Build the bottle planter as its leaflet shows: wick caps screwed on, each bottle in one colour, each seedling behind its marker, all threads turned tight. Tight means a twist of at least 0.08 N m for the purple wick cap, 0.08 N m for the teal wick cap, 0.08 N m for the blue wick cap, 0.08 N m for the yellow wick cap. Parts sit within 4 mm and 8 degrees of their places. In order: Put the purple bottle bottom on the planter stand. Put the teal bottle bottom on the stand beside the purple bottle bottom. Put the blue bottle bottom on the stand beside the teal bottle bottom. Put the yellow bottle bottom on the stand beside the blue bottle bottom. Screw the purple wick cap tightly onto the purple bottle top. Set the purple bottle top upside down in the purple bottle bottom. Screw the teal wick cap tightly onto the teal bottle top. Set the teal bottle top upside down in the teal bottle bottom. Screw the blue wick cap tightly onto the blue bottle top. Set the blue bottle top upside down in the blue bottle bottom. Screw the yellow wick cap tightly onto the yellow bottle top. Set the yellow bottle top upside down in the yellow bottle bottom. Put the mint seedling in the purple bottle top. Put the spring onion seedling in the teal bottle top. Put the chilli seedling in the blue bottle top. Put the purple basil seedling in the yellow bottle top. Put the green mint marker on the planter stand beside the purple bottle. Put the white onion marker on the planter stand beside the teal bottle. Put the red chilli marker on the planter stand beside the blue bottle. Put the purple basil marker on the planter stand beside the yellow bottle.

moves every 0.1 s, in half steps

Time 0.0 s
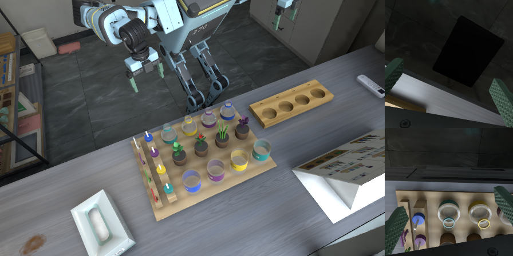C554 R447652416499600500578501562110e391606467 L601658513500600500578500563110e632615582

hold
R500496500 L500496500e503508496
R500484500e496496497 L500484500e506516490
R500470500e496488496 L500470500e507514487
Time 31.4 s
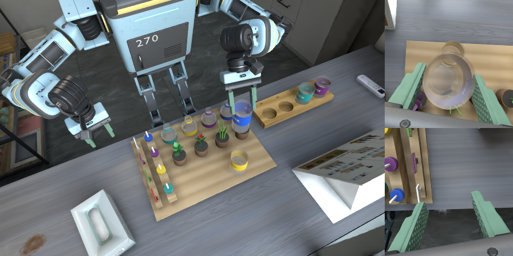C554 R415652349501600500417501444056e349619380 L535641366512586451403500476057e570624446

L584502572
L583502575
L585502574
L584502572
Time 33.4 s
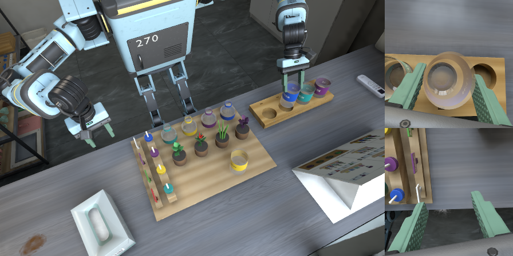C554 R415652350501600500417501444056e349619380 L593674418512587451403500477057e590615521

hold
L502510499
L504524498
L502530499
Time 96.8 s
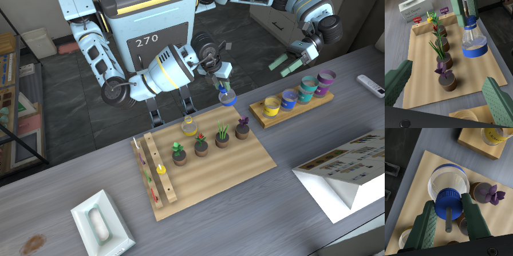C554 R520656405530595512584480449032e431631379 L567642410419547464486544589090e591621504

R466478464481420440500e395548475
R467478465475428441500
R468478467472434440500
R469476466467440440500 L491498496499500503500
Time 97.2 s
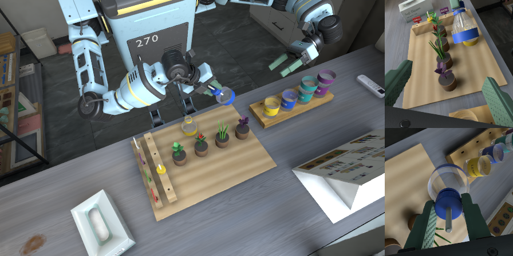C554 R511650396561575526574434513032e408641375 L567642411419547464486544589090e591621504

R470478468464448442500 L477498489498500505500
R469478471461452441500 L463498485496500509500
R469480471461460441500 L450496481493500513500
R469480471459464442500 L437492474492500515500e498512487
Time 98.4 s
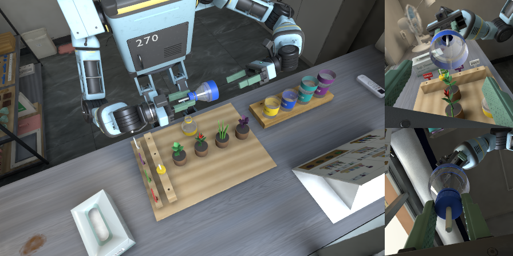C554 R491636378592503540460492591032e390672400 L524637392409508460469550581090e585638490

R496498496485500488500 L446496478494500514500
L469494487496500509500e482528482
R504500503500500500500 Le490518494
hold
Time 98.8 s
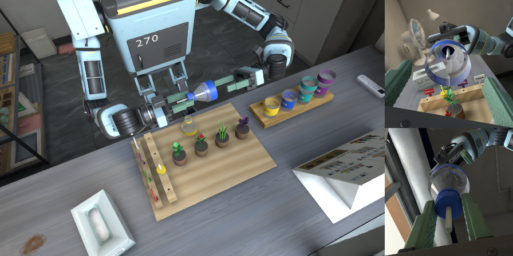C554 R490636377592500540460500592032e391673401 L516636389408499460465550579090e581645486

R500500500
hold
hold
L500500500
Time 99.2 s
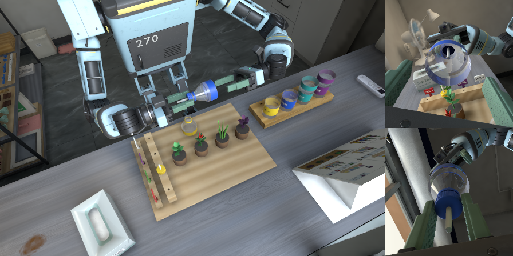C554 R491636377592500540460500592032e391673401 L516636389408500460465550579090e581645486

L497500499500500500497
L488500495501498497500
L476500488502498495497
L465500484
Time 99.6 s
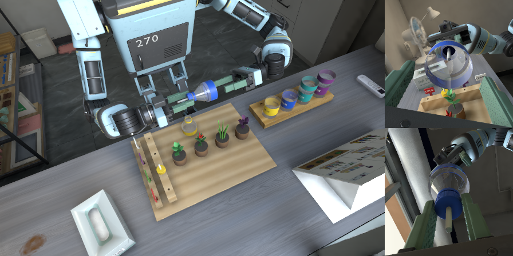C554 R491636377592500540460500592032e391673401 L514636388409501459465550579084e581645484

L460502482502500499497
L465500484
L471500488500500500497
L484500495
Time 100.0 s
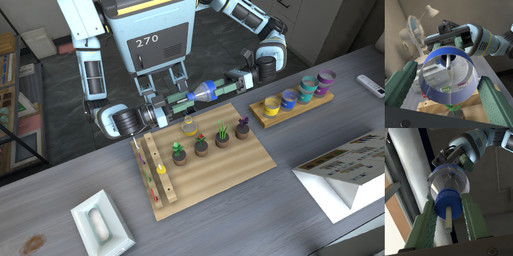C554 R491636377592500540460500592032e391673401 L506636384409502459466550580078e579646479

L495500498500500500497
hold
hold
L499500498500500500497
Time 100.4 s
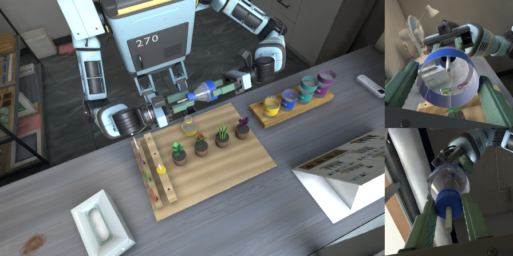C554 R491636377592500540460500592032e391673401 L505636384409502459466550580075e579646479

L498500496
L497500499500500500497
hold
L500500500500500500497
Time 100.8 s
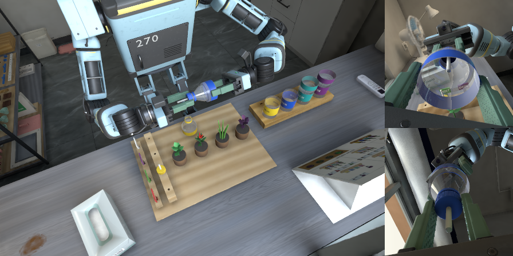C554 R491636377592500540460500592032e391673401 L504636384409502459466550580069e578646478

hold
L500500500500500500497
L500500500
L500500500500500500497
hold
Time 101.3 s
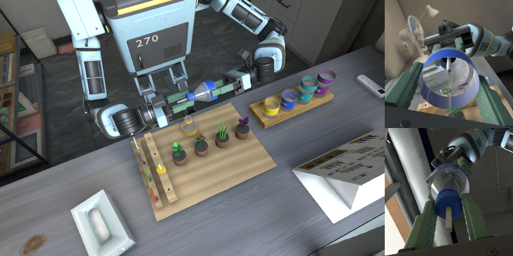C554 R491636377592500540460500592032e391673401 L505636384409502459466550580065e578646478

R500500500504500500500 L500500500496500497497
R500500500525500510500 L500500500476500488500
R500500500549500522500 L500500500451500478497
R500500500570498532500 L500500500430502468500
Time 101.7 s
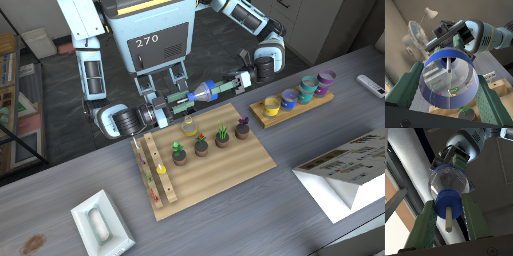C554 R491636377592500540461479590032e390673400 L505636384409503459471567568063e577648478

R500500500584498538500 L500500500416502462497e482524500
R500500500590498540500 L500500500410502460500
R498498501592498541500 L500500500409502459500
R498500501592498541500 L500502500409502459497
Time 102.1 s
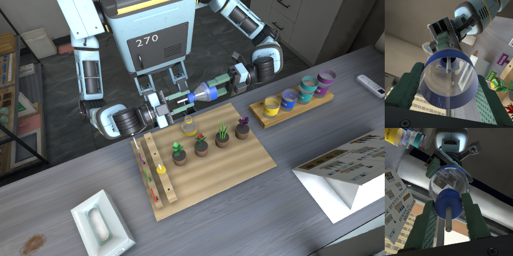C554 R491636377592500540477419553032e387671398 L504636384409503459498599510062e573654478

R500498500590498540500 L500502500409502459500e480524497
R500498500582498537500 L501502497412502459500
R500498500573498533500 L500502500416502462500
R498500501555498524500 L500502500424500465500
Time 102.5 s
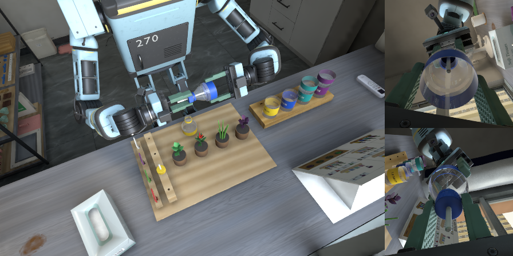C554 R491636377592500540500400501032e384668396 L504636383409502460523585453062e567660477

R498498501537500515500 L500500500432500467500e487512497
R500498500517500507500 L502500499440500470500
L502502499443500473500
L501502497447500475500
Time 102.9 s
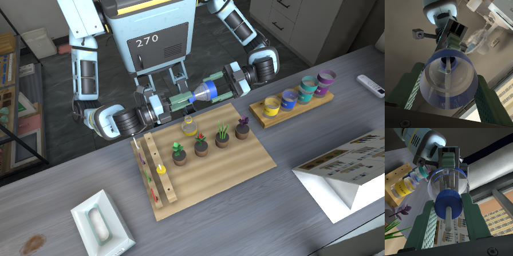C554 R491636377591500540510403478032e383667395 L504636384409503459538539416062e564663477

L500500500450500476500
L500500500451500478500
L500500500450500476500
L500500500452500477500e492504497
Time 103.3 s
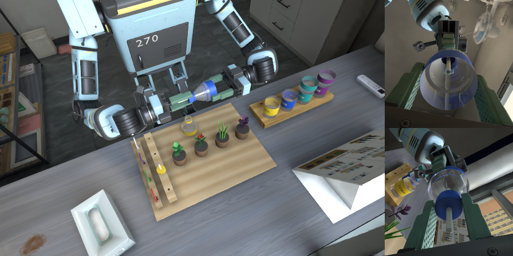C554 R491636377591500540510403479032e383668395 L504636383409503459541498409062e561666476

L500500500453502479500
R500500500503500501500 L500500500455502478500
L500502500459500481497
L498500501461500484500
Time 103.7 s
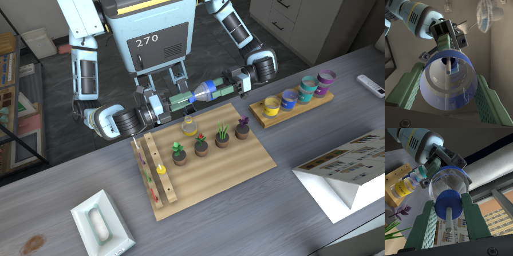C554 R491636377591500541510403478032e383667395 L504636383409503459537463415062e558667475

R500500500503500501500 L500500500465500484500
L499500498473500487500
L499500498480502492500
L500500500489502496500
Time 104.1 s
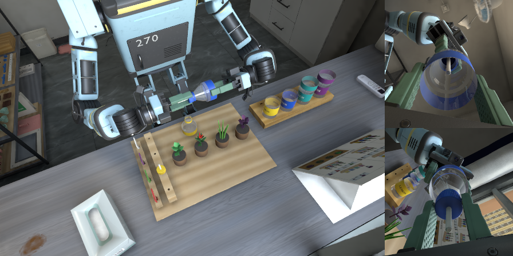C554 R491636377591500540510403478032e383667395 L504636383409503459532443424061e557668475

L500498500496500497500
hold
hold
R500500500500500500524
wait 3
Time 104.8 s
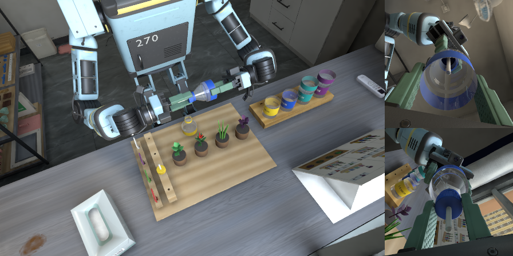C554 R491636377591500540510403478032e383667395 L504636383409503459531441425061e557668475

hold
hold
hold
hold
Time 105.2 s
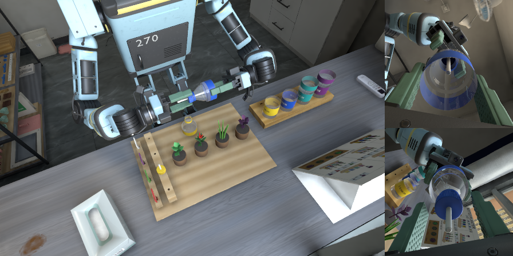C554 R491636377591500541510403478056e383667395 L504636383409503459531441425061e557668475

hold
hold
R491500496 L515498508
R480502492 L536496518501500497500
R469502487499500503500 L560494526504500491500e540476527
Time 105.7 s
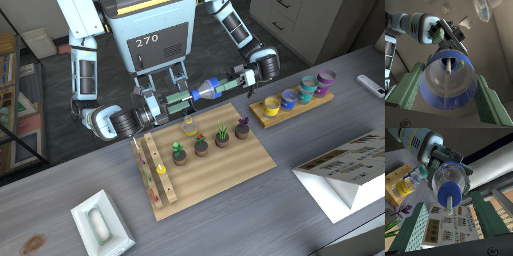C554 R488636376591500540510403477056e382667395 L508636385409504459531441425061e559667476

R461504480494500505500 L577496533509500482500e557460529
R457512473474498506500 L588500536516500469500e568444528
R456518466452496507500 L591506537525500460500e571430525
R468520467428492503500 L591508534527498457500e565422518
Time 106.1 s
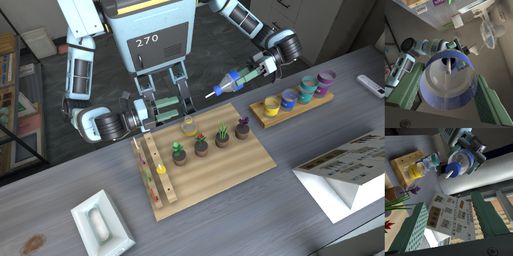C554 R478638369590515540515401504056e375663393 L529636394414533461517447417061e573656482

R478524471411484498500 L591510534531496455500
R485524474407478498500 L591510534531494455500
R487522475408472500500 L592506536531494455500
R487524475411466501500 L592506536531492455500
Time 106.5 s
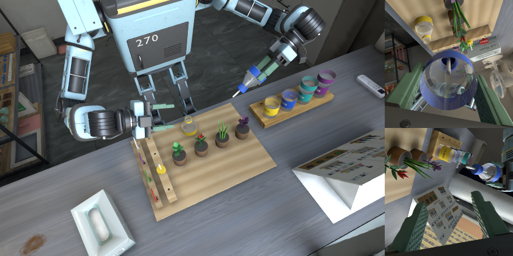C554 R475644364583542537505428569056e375657387 L550637402433568470506464407061e584639485

R486524473412460500500 L595506537528492454500
R485522474418454501500 L593504538528492454500e524436508
R485520474419450503500 L595502537527490452500e526424516
R484520472421444504500 L598502538527490451500e523420520
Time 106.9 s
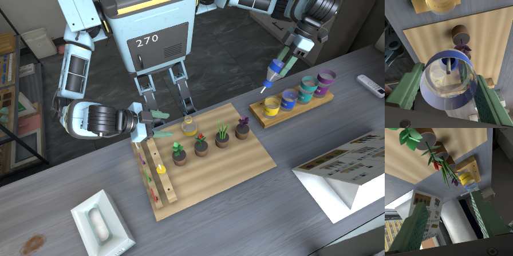C554 R472648358571562532479475595056e377650381 L568638409459589481503481402061e589624487

R484520472424440505500 L598504538526490453500e516428519
R484520472428436508500 L598510538523490452500e510444515
R483520475433432509500 L590524535520492456500e506462517
R483520475438426511500 L559556524514496470500e503490519
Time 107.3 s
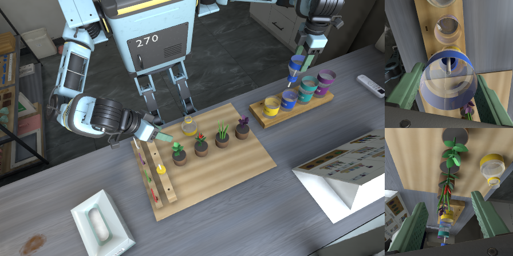C554 R467653352551583522430524567056e380642376 L591642418496600498507499400061e592612491

R484518472442424514500 L527586509506500486500e500516518
R483518471447420516500 L510598502e498526514
R481518471453418517500 L502590499
R481516471458416519500 L500564500499500498500
